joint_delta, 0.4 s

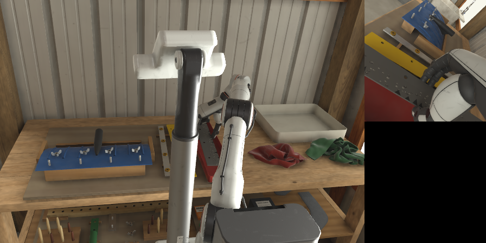R joints 21 44 58 0 112 -148, 686 -105 98, 1 2 -100, 4 100 2, 57, tips 22 30 176, 33 108 178, 9 108 178, -14 61 80, -31 60 72. Torso joints 433. Base. Camera -583 269 861, 87 -18 -47, -17 -98 6

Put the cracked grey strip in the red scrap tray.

R507538441462550460485t501519496i499491499m500491498r500500500l501500500 B500500500
